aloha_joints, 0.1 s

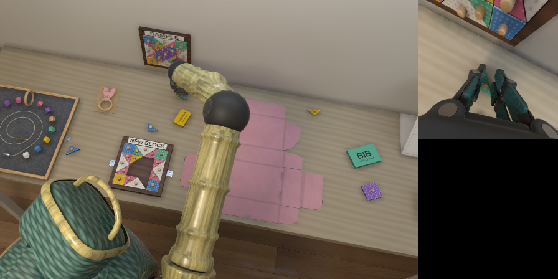R joints 117 -12 36 79 -56 -29 40, 836 248 842, 32 19 -93, 50 -86 0, 22. Torso joints 605. Base. Camera 22 -312 2251, 42 22 -88, 51 -86 3
[2.050, -0.213, 0.633, 1.381, -0.980, -0.504, 0.702, 0.19, 0.605, 0.000, 0.000, 0.000]

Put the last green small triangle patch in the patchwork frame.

[2.047, -0.222, 0.620, 1.383, -0.988, -0.485, 0.708, 0.06, 0.605, 0.000, 0.000, 0.000]
